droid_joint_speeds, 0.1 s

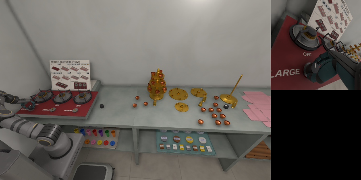R joints 86 -61 119 57 17 84 92, 351 430 963, -4 6 -100, 74 -67 -7, 28, tips 14 18 104, 18 59 105, 4 58 105. Torso joints 532. Base. Camera -296 -562 1678, 78 9 -61, 8 -100 -4

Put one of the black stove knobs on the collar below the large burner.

[0.03, -0.01, 0.00, -0.01, 0.01, -0.01, -0.01, 0.83, 0.000, 0.000, 0.000, 0.000, 0.000, 0.000, 0.000, 0.000, 0.000, 0.000, 0.000, 0.000, 0.00]
